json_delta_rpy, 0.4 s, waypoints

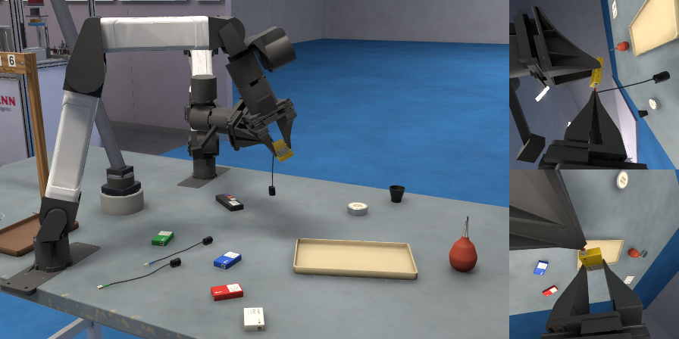R 410 -28 197, 43 15 -89, 71 56 43, 29. L 366 5 201, 100 -6 -2, 1 44 -90, 1. Camera 794 -1046 479, -38 88 -29, 92 40 0

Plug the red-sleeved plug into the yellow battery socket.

{"right": {"position": {"x": 1.6, "y": 0.5, "z": -0.9}, "rotation": {"roll": -0.1, "pitch": -0.4, "yaw": -0.2}, "grip": 0.25}, "left": {"position": {"x": 0.0, "y": 0.6, "z": -1.1}, "rotation": {"roll": 0.4, "pitch": 0.1, "yaw": 0.1}, "grip": 0.00}}
